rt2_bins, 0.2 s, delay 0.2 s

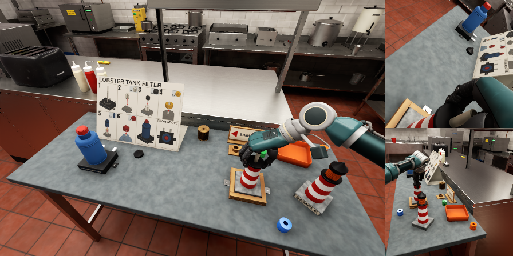R 491 -192 957, 1 2 -100, 17 99 2, 37, tips 15 20 124, 23 72 125, 6 72 125, -10 43 56, -22 42 51. Base. Camera 138 -2 1398, 77 3 -64, 3 -100 0

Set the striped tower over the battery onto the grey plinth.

0 128 128 128 128 128 64 197 128 128 128 129 129 128 128 129 128 128 128 128 128 128 128 128 128 128
